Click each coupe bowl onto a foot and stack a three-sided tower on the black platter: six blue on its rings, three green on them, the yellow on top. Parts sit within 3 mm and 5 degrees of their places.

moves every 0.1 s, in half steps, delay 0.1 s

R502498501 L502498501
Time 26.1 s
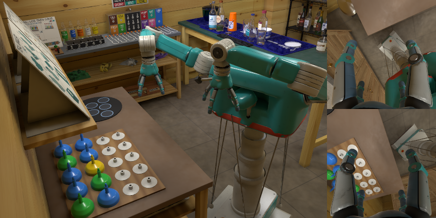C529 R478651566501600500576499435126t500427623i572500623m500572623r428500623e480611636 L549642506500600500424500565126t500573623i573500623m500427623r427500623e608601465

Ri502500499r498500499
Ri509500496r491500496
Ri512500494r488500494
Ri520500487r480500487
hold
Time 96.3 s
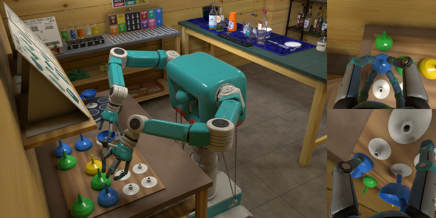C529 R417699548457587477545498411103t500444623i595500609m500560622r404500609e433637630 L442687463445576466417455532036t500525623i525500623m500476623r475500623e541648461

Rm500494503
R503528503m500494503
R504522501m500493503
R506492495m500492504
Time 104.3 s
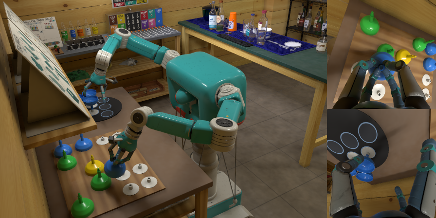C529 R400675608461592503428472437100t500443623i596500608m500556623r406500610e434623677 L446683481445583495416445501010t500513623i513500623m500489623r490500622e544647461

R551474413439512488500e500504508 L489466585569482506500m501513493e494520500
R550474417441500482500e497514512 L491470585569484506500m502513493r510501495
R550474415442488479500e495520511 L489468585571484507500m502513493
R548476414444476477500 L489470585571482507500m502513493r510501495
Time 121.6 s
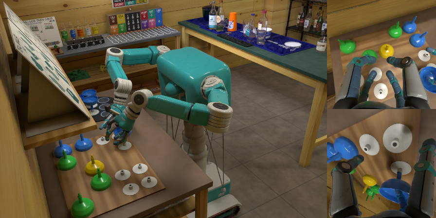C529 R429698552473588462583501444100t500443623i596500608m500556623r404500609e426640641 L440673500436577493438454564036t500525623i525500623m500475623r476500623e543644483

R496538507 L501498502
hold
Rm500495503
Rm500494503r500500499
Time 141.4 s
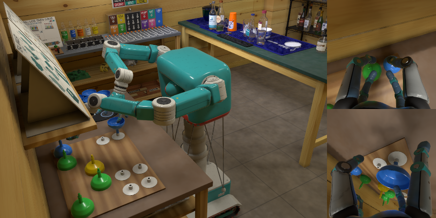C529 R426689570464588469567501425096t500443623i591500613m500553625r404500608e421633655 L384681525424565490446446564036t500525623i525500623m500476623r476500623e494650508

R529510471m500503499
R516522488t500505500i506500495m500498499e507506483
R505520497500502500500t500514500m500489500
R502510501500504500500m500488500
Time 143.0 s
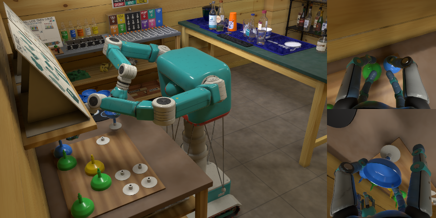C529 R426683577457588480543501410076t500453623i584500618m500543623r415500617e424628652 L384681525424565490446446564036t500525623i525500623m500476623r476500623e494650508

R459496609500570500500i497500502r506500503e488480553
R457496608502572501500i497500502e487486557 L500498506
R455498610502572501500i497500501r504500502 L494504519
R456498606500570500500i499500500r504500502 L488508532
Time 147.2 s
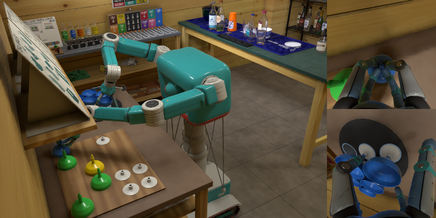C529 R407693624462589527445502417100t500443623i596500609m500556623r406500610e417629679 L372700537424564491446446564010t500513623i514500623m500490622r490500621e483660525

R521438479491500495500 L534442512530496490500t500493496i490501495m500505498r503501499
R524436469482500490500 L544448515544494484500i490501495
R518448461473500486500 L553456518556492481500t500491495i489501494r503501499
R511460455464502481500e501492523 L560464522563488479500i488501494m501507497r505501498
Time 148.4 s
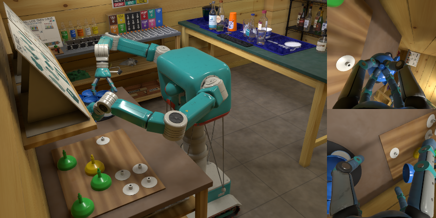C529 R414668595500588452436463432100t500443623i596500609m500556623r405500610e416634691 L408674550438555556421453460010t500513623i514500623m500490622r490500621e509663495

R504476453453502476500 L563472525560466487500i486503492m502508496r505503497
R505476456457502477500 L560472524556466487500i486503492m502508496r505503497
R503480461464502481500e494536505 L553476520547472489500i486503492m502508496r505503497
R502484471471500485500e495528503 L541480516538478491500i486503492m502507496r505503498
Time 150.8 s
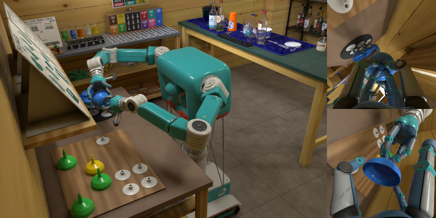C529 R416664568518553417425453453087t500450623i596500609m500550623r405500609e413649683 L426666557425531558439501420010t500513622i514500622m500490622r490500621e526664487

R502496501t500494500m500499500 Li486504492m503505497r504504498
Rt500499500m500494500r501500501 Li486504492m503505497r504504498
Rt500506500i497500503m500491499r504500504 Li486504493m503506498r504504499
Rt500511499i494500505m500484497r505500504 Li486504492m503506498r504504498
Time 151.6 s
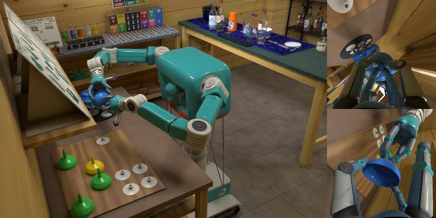C529 R416664568518553417425453453076t500452623i590500614m500541623r410500613e413649683 L426666557425531558439501421010t500513622i514500622m500490623r490500621e526664487

Ri494500504r506500504 Li486504492m503505497r504504498
Ri496500503r505500503 Lt500494497i493502497m502503499r502502499
Ri496500502r505500503 Lt500501500i500500501m500500501r500500501
Lt500502500i501500500m500499500r498500500
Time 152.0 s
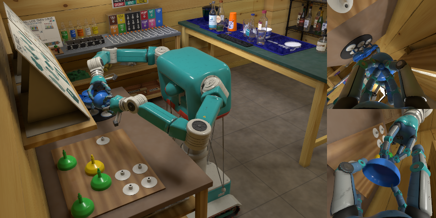C529 R416664568518553417425453454075t500452623i584500618m500541623r416500618e413649683 L426666557425531558439501421010t500513622i514500622m500489622r490500621e526664487

Ri499500500r504500502 Li501500500m500498500r498500500
Ri498500501 Li501500499
Ri496500502r502500501
R501496502r502500501 L502498499t500508500i508500499m500490500r491500500
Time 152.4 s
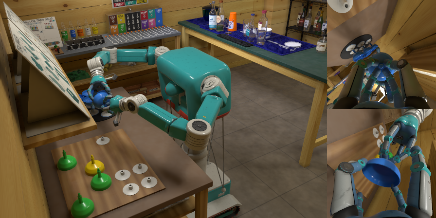C529 R416664568518553417425453454076t500452623i581500619m500541623r421500620e413649683 L426666557425531558439501421014t500515623i516500623m500488623r488500622e526664487

R500496506 L506498493t500509500i511500500m500488500r489500501
R497496510500498500500 L515496484i509500500r489500501
R494496513499494502500 L525494472498500499500i503500501
R495500509500484506500 L528494460492502500500
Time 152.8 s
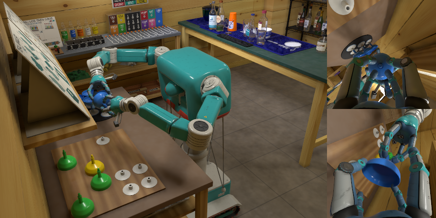C529 R415664569519553417426453453076t500452623i577500621m500541623r422500621e413650684 L427666555425531558439501420032t500523623i525500622m500478623r479500622e528664486

R499508502502470513500 L526494454483506501500
R502514492504458520500 L515496450470510504500
R507518483507446527500 L496502451453516503500
R511522476507440533500 L480504454441520501500
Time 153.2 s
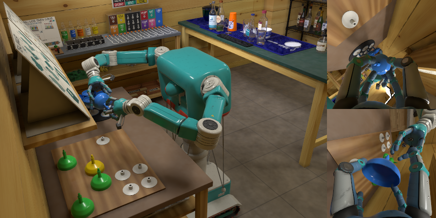C529 R415667570531557424442448438076t500452623i577500621m500541623r422500621e412654679 L432666545426538556436490423035t500524623i525500623m500476623r476500623e535661484

R512524472507442540500 L471506458435522502500
R514524475510446545500e521470423 L468508461432522503500
R516522475510450549500 L468508461432522505500
R514522475509454553500 L468508461432522505500
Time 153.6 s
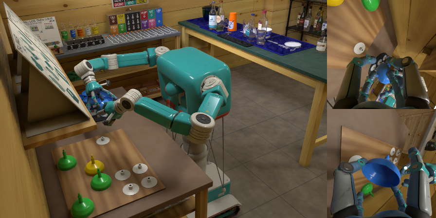C529 R417673565542572445491443418076t500452623i577500621m500541623r422500621e416651661 L426669535434561543426456448035t500524623i525500623m500476623r476500623e527655486

R513522477508458557500 L466510459430522504500
R508522479507464561500 L466510459430522502500
R501522482504470564500 L468510461430522502500
R494524484504474564500 L468510461432522505500
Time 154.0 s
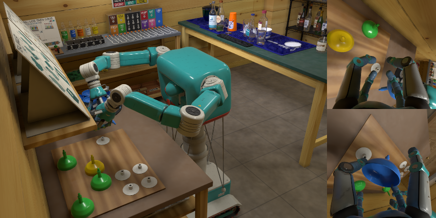C529 R419679560522590463540457419076t500452623i577500621m500541623r422500621e421645649 L418672525437575518423437491035t500524623i525500623m500476623r476500623e518649490

R489524486502476565500e509474490 L468512461432522505500
R489522488499482560500e507472498 L469510464437520502500
R487516494500486550500e506482495 L474506469445518502500
R491510495500490535500e504494493 L481506480460514503500
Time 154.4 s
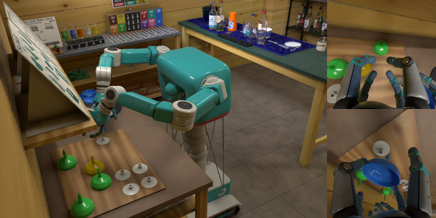C529 R416685557483592465568486428076t500452623i577500621m500541623r422500621e423639647 L410675516435575490427442536035t500524623i525500623m500476623r476500623e512646494

R497506495498496520500e504494495 L489502486477508501500
R500502500499498510500 L498500493489504501500
L500498500496500501500
hold
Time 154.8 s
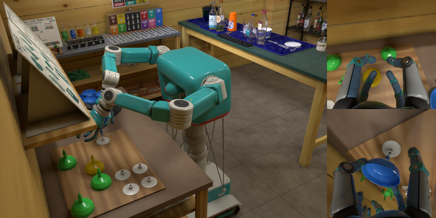C529 R413687556468588464573499432076t500452623i577500621m500541623r422500621e424638646 L407676512433571479431450553035t500524623i525500623m500476623r476500623e510646495

R502498501
L502496501
hold
hold
R504504501
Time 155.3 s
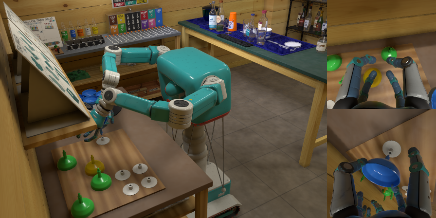C529 R413687556468588464573499432076t500452623i577500621m500541623r422500621e424638646 L407676512433571478431450553035t500524623i525500623m500476623r476500623e510646495

R504510501
R504516501
R504518501
R504516501
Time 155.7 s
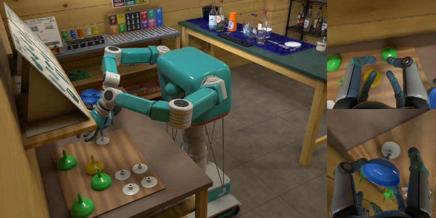C529 R414689556468588464573499432076t500452623i577500621m500541623r422500621e424639646 L407676512433571478431450553035t500524623i525500623m500476623r476500623e510646495

R502512501
hold
hold
R502496501
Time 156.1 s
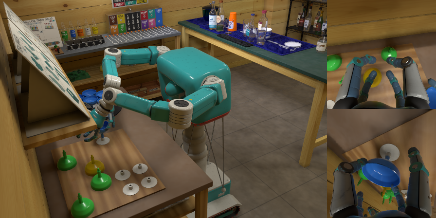C529 R414692556468588464573499432076t500452623i577500621m500541623r422500621e423641646 L407676512433571478431450553035t500524623i525500623m500476623r476500623e510646495

hold
Rt500508500i499500500m500489499r501500500
R502500501t500503500m500496500
R502502501t500499500i501500500m500501500r499500500
Rt500498500i501500500m500502500r499500500
R499498502t500497500m500503500
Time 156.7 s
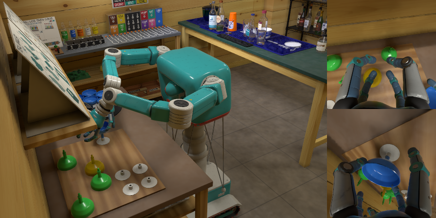C529 R414693556468588464573499432081t500450623i578500621m500543623r422500621e423641646 L407676512433571478431450553035t500524623i525500623m500476623r476500623e510646495

R497494503502502501500t500496500m500503500
R495490503504502501500t500491500i509500495m500513500r491500495
R495478503504500501500t500493500i514500491r487500491
R491470508t500497500i514500491r487500491
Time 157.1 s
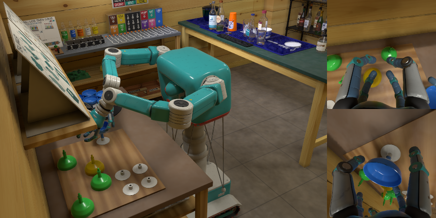C529 R413692556467588466573501432095t500443623i582500619m500551624r418500619e424641646 L407676512433571478431450553035t500524623i525500623m500476623r476500623e510646495

R477478522t500502500r490500492
R465494533i507500495m500501500r493500494
R461518539
R465536533r497500498
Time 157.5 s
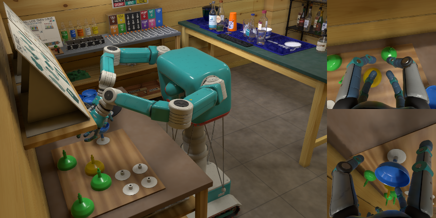C529 R407689561467588466573501432100t500443623i594500611m500557623r406500610e422639650 L407676512433571478431450553035t500524623i525500623m500476623r476500623e510646495

R476542524i503500497
R490540514
R495542509
R496542507i502500498
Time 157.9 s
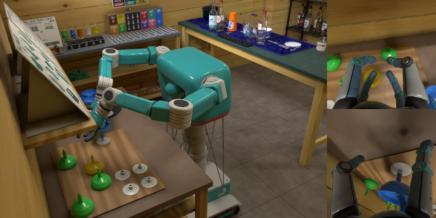C529 R402699566467588466573501432100t500444623i594500610m500557623r403500608e418644655 L407676512433571478431450553035t500524623i525500623m500476623r476500623e510646495

R496540507
hold
Rm500494503
Rm500493503
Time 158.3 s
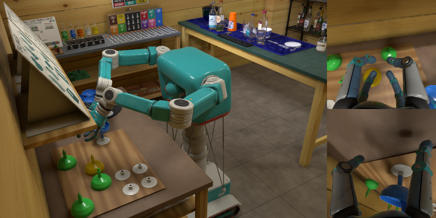C529 R402700566469587462573496432105t500444623i594500611m500562621r404500609e417647658 L407676512433571478431450553035t500524623i525500623m500476623r476500623e510646495

R504524501m500492504e507496483
R509494497m500491504
R516460488m500490504
R526438476
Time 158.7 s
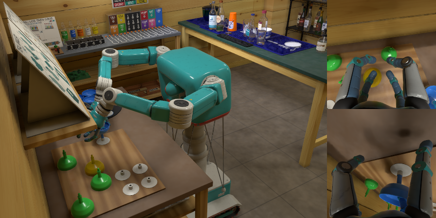C529 R403699566469588465573498431100t500444623i594500611m500557624r404500609e418645657 L407676512433571478431450553035t500524623i525500623m500476623r476500623e510646495

R536436471m500499500 L504494501
R544462465m500503499
R542488463
R531512474m500503499
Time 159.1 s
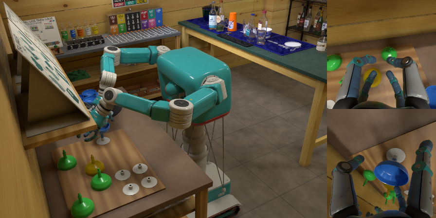C529 R410689559468588466573501432097t500444623i594500611m500554624r404500609e422639649 L407676512433571478431450553035t500524623i525500623m500476623r476500623e510645495

R514522489t500505500m500499499
R505520497500502500500t500513500m500490499
R502510501m500489500
R504502501500502500500m500488500
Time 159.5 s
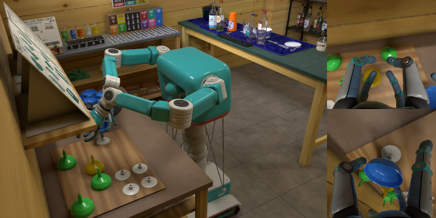C529 R413693556467588467572501431085t500452624i594500611m500550623r404500609e424641645 L407676512433571478431450553035t500524623i525500623m500476623r476500623e510646495

Rt500497500m500496500
R502498501t500496500i502500498m500495500
Rt500502500i499500500m500491499r503500502
R500490500t500506499i497500503m500487498r506500505
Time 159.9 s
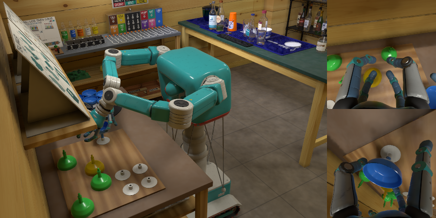C529 R413693556467588467572501430081t500451624i593500611m500545623r404500609e424642645 L407676512433571478431450553035t500524623i525500623m500476623r476500623e510646495

R501478502i495500504
R499462510t500511499i496500503m500485498r505500504e498476512
R497450524500498500500t500512499i496500503m500485498r505500504e493470523
R493444552500496500500i497500502r506500504e482466555
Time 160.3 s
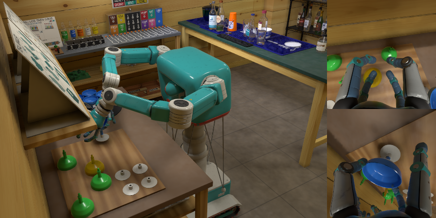C529 R413688557467588467572501431077t500452623i588500615m500543623r410500614e424639646 L407676512433571478431450553035t500524623i525500623m500476623r476500623e510645495

R487446578500494500500m500485498r506500504
R482448601500494500500
R481452620500492500500i498500501r505500503
R479456627500490500500
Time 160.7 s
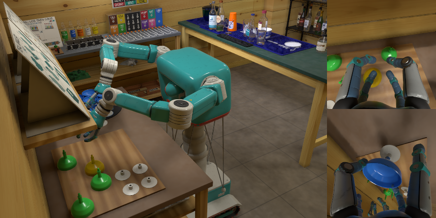C529 R410677576468588465575501434076t500453623i585500617m500543623r416500618e419632662 L407676512433571478431450553035t500524623i525500623m500476623r476500623e510646495

R479458627500490500500i497500502e494482632
R479460627500492500500i496500502r503500501e507484631
R481462628501492498500e520490631
R480470630502490499500
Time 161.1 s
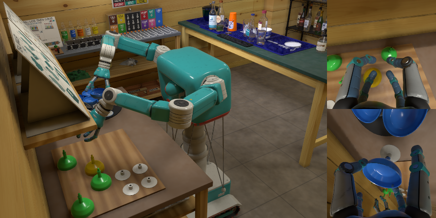C529 R405667608472588462580500440076t500453623i580500620m500543623r421500620e419628699 L407676512433571478431450553035t500524623i525500623m500476623r476500623e510646495

R478478629502490501500i497500501r503500501
R478486629500492500500
R478492631500492500500i497500501r503500501
R478496631502490499500
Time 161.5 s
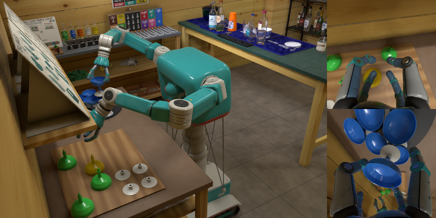C529 R401665633474588461584500445076t500453623i578500621m500543623r424500621e426630721 L407676512433571478431450553035t500524623i525500623m500476623r476500623e510646495

R480498630502490499500 L500498500
R481504620500492500500 L493502504
R484514604500494500500 L479508508
R488534576 L459518511500502500500
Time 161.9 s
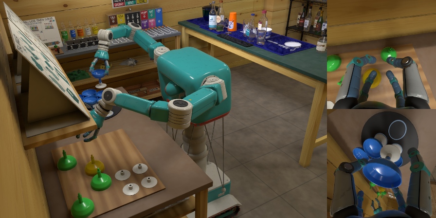C529 R397666663477588459587500451076t500453623i576500621m500543623r425500622e448631744 L404677513433571478431450553035t500524623i525500623m500476623r476500623e507646497

R493552544502496501500 L444526515
R498564520 L437534515
R500564506 L440536513
R504550501 L456530508
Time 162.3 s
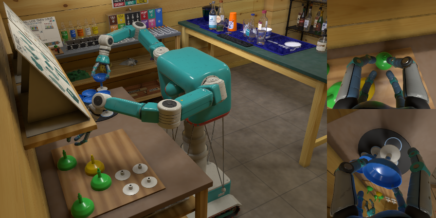C529 R396678669478589459588500453076t500453623i576500621m500543623r425500622e452631747 L393684516433571479431450553035t500524623i525500623m500476623r476500623e499650503

R504530499 L474522503
R502512501 L489510501
R502502501 L498502499
R502498501498500499500
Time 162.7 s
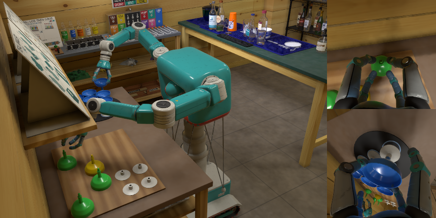C529 R396685669478589459588501453076t500453623i576500621m500543623r425500622e452632748 L387688516433571479431450553035t500524623i525500623m500476623r476500623e494653509

R502496501
hold
hold
R501506498 L500504500
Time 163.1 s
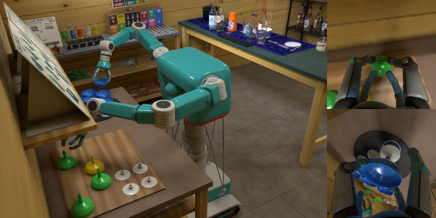C529 R396685669478588459588500453076t500453623i576500621m500543623r425500622e452632748 L387688516433571479431450553035t500524623i525500623m500476623r476500623e494653508

R499516496 L496512499
R500526494502500499500 L492524498
R500532494 L488532497
R500528494 L487536496
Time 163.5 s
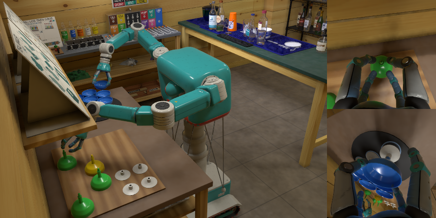C529 R395689668478589460588500453076t500453623i576500621m500543623r425500622e450633747 L386693516433571479431450553035t500524623i525500623m500476623r476500623e493655509

R499522496 L487536496t500497500i496500500m500503500r503500500
R500512500 L488530497i495500500m500504500r504500500
R500504500 L492522498t500496500i495500500m500504500
R502500501 L496510499t500496500i495500500m500504500r504500500
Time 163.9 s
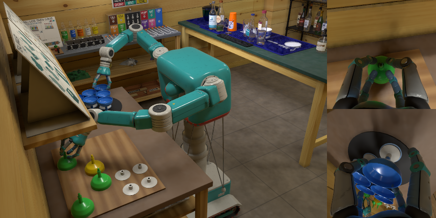C529 R395694667478589460588500453076t500453623i576500621m500543623r425500622e448634746 L383701515433571479431450553030t500522623i521500623m500478623r478500623e491659513

Rt500508499i499500500m500488498 L498502499i495500500m500504500r504500500
Rt500503500i499500500m500496500 L500498500t500496500i495500500m500504500r504500500
Rt500499500i501500500m500501500 Lt500496501i495500500m500504501r504500501
Rt500498500i501500500m500502500 Lt500496501i495500500m500504501r504500501
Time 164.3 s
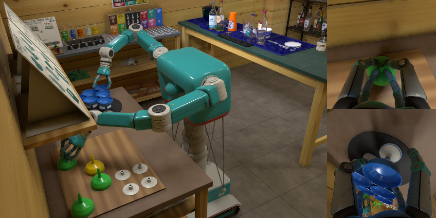C529 R395694667478589460588500453078t500452623i576500621m500544623r425500622e448634746 L382702515433571479431450553020t500516623i515500623m500483623r483500623e490660514

Rt500497501m500503500 Lt500496500i495500500m500505500r505500500
Rt500496501m500504500 Lt500495500i494500500m500506500r506500500
Rt500491500i509500495m500512500r491500495 Lt500494500i499500499m500502499r502500499
Ri514500492r488500494 Lt500497498i494500496m500507496r507500496
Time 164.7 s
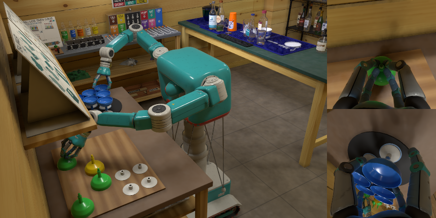C529 R395694667478589460588500453086t500448624i577500621m500547623r425500621e448634746 L382702515432571479431450553015t500513624i513500625m500485625r485500625e490660513

Rt500496499i514500492r485500491 Lt500494495i488500493m500512493r512500493
Rt500500499i511500492m500503500 Lt500492494i484500492m500517491r516500492
Rt500502500i507500494r492500494 Li485500492m500516492r515500492
Rt500501500
